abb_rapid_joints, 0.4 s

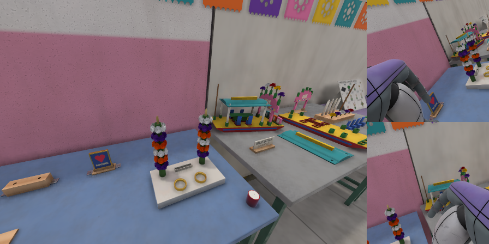R joints 136 130 -57 125 -48 63 -144, 303 -367 380, 39 68 -62, 92 -34 21, 42, tips 15 8 124, 15 85 125, 7 44 74, -10 40 66. L joints 134 116 -75 101 141 -74 -41, 348 451 283, 26 -38 -89, -78 46 -43, 18, tips 15 -23 124, 15 -70 125, 7 -43 74, -10 -40 66. Torso joints 297. Base. Head -6 26. Camera 211 -10 450, 90 -9 -43, -10 -99 0
T_ROB_R: MoveAbsJ [136.0,129.6,-57.0,125.3,-47.8,62.7,-143.8], vmax, fine, tool0;
T_ROB_R: g_MoveTo 41.9;
T_ROB_R: Set_thumb [15.0,7.8,124.4];
T_ROB_R: Set_index [15.1,85.4,125.2];
T_ROB_R: Set_middle [6.6,44.0,73.6];
T_ROB_R: Set_ring [-9.7,39.8,65.5];
T_ROB_L: MoveAbsJ [133.5,115.8,-75.0,100.6,141.0,-73.9,-41.0], vmax, fine, tool0;
T_ROB_L: g_MoveTo 18.4;
T_ROB_L: Set_thumb [15.0,-23.1,124.1];
T_ROB_L: Set_index [15.3,-69.6,125.3];
T_ROB_L: Set_middle [6.6,-43.4,74.3];
T_ROB_L: Set_ring [-9.7,-40.1,65.9];
Set_torso [297.4];
Set_base [0.0,0.0,0.0];
Set_head [-6.0,25.7];

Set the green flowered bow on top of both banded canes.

T_ROB_R: g_MoveTo 41.4;
T_ROB_R: Set_thumb [15.2,8.1,124.4];
T_ROB_R: Set_index [15.1,85.6,125.2];
T_ROB_R: Set_middle [6.7,44.0,73.7];
T_ROB_R: Set_ring [-9.7,39.8,65.6];
T_ROB_L: MoveAbsJ [136.3,116.6,-79.5,99.8,137.8,-74.9,-60.5], vmax, fine, tool0;
T_ROB_L: g_MoveTo 19.5;
T_ROB_L: Set_thumb [14.7,-22.5,124.2];
T_ROB_L: Set_index [15.1,-70.3,125.4];
T_ROB_L: Set_middle [6.6,-43.5,74.7];
T_ROB_L: Set_ring [-9.7,-40.0,66.2];
Set_base [0.1,-0.2,0.0];
Set_head [-5.9,25.8];
